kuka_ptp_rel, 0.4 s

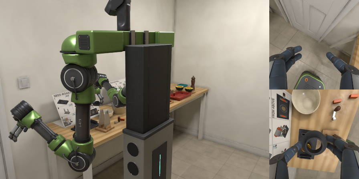R joints 18 38 76 16 -78 147, 712 -412 999, 0 -11 -99, -97 -25 2, 62, tips 0 -40 145, 12 39 147, -12 39 147. L joints 28 -4 137 49 -96 97, 492 321 1052, 56 13 -82, 39 -91 12, 66, tips 0 42 145, 12 -41 147, -12 -41 146. Torso joints 654. Base. Camera -647 771 1560, 61 -76 -24, -78 -62 0

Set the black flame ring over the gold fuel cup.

R: PTP_REL {A1 -6.14, A2 -0.82, A3 -7.39, A4 2.87, A5 6.52, A6 -6.40}
R: GRIP(47.1)
L: PTP_REL {A1 -0.03, A2 -0.03, A3 0.06, A4 -0.03, A5 0.00, A6 0.03}
L: GRIP(66.1)
